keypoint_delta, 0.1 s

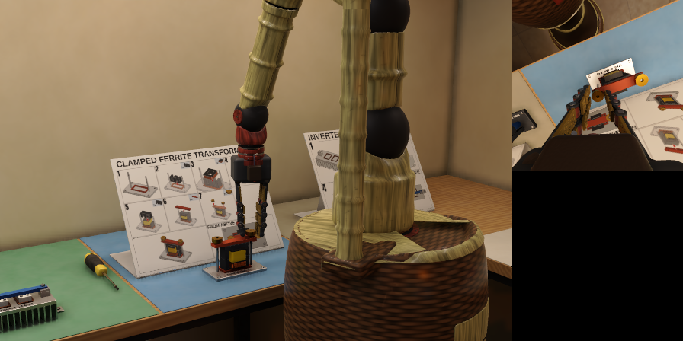R -13 514 1594, 0 100 0, -97 0 -23, 30. Base. Camera 1420, 0 23 97, 100 0 0

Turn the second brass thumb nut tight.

R500499500486501506513501494
